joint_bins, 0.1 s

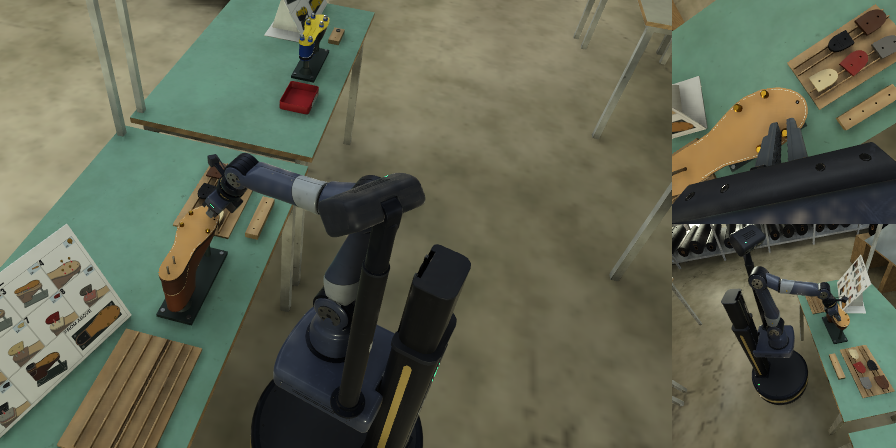R joints 2 0 99 -1 53 0, 464 -15 214, 48 -3 -88, -4 -100 1, 11. Torso joints 369. Base. Camera -262 831 1318, 28 -64 -72, -88 -48 8

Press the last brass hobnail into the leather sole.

129 128 130 128 126 127 0 128 128 128 128
